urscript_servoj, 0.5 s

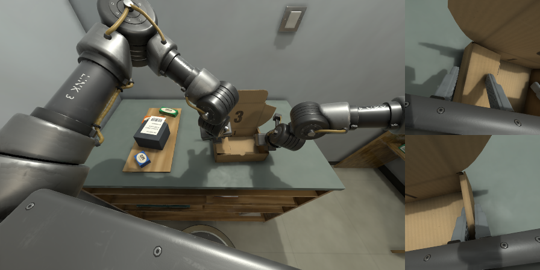R joints 102 26 -120 116 -50 -33 -23, 574 -142 32, 55 16 -82, 29 -96 0, 9. L joints 113 2 -118 118 -66 -18 43, 510 51 75, 47 -3 -88, 29 -94 19, 47. Torso joints 719. Base. Head 14 49. Camera 125 19 531, 63 16 -76, 25 -97 0
servoj([1.7780, 0.4451, -2.0886, 2.0187, -0.8786, -0.5838, -0.4098]) # right
rq_move(234) # right
servoj([1.9666, 0.0403, -2.0527, 2.0559, -1.1451, -0.3159, 0.7471]) # left
rq_move(145) # left
set_torso([0.719])
set_base([0.000, 0.000, 0.0000])
set_head([0.2478, 0.8591])

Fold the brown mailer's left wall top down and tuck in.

servoj([1.7761, 0.4462, -2.0879, 2.0144, -0.8736, -0.5762, -0.4189]) # right
rq_move(254) # right
servoj([1.9031, -0.1594, -2.1525, 1.9422, -1.2709, -0.3532, 0.8295]) # left
rq_move(167) # left
set_head([0.2455, 0.8590])
